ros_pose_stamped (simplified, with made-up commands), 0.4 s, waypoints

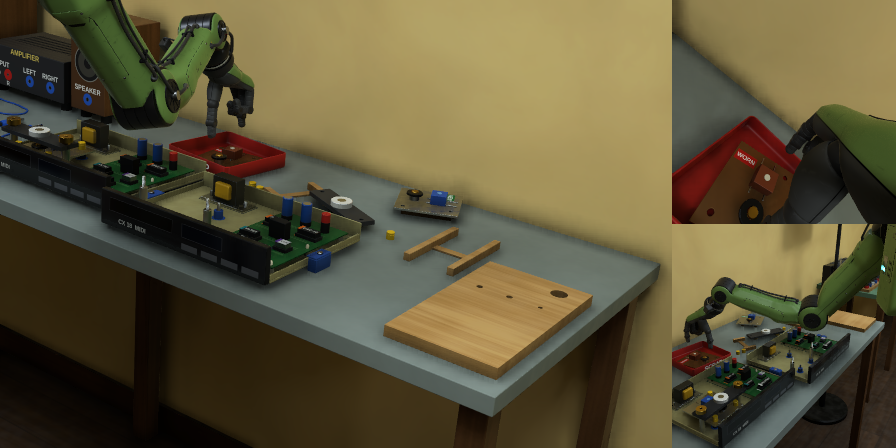R 637 -321 65, -1 -2 -100, 91 -42 0, 56, tips 15 -1 124, 15 95 126, 6 44 74, -10 40 66. Base. Camera -1375 -689 682, 93 7 -37, 10 -99 8
pose: {position: {x: 0.6366, y: -0.3213, z: 0.0650}, orientation: {x: 0.842, y: 0.540, z: -0.008, w: 0.007}}
gripper: {position: 0.0558}
thumb: {thumb_x: 0.0150, thumb_y: -0.0015, thumb_z: 0.1244}
index: {index_x: 0.0148, index_y: 0.0951, index_z: 0.1257}
middle: {middle_x: 0.0062, middle_y: 0.0435, middle_z: 0.0742}
ring: {ring_x: -0.0100, ring_y: 0.0400, ring_z: 0.0661}
base: {forward: 0.0000, left: 0.0000, turn_left: 0.000}

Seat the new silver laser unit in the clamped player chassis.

pose: {position: {x: 0.6298, y: -0.3522, z: 0.0850}, orientation: {x: 0.865, y: 0.502, z: -0.011, w: 0.009}}
gripper: {position: 0.0560}
thumb: {thumb_x: 0.0141, thumb_y: -0.0014, thumb_z: 0.1244}
index: {index_x: 0.0148, index_y: 0.0950, index_z: 0.1257}
middle: {middle_x: 0.0062, middle_y: 0.0436, middle_z: 0.0745}
ring: {ring_x: -0.0100, ring_y: 0.0400, ring_z: 0.0663}
base: {forward: 0.0001, left: 0.0000, turn_left: -0.001}
